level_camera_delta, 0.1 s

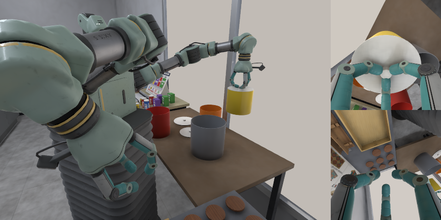R -61 225 274, 36 86 35, 27 -45 85, 28, tips 0 -22 146, 19 11 147, -19 11 147. L 408 241 971, -1 100 0, -5 0 -100, 16, tips 0 16 132, 13 -7 132, -14 -8 132. Base. Camera 589, -1 34 94, 100 3 0

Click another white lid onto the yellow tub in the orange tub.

R499499501500500500501i500500500m500500500 L499499501500500500485t500485488i479511481m520512482 B495505513
